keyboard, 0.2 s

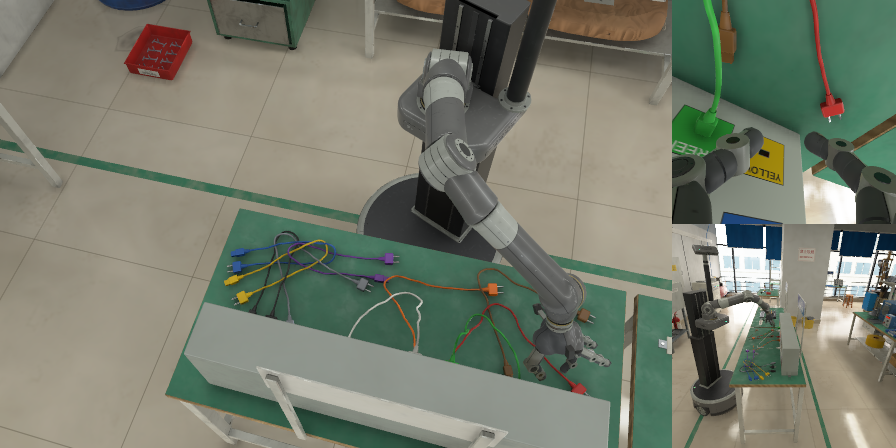R 473 1566 441, 10 93 -36, 96 0 26, 39, tips 0 -32 176, 30 124 157, 0 30 178, -30 124 157. Base. Camera 2471, -4 87 49, 100 5 0

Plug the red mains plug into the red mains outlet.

> d46 f6 s3 q14 z8
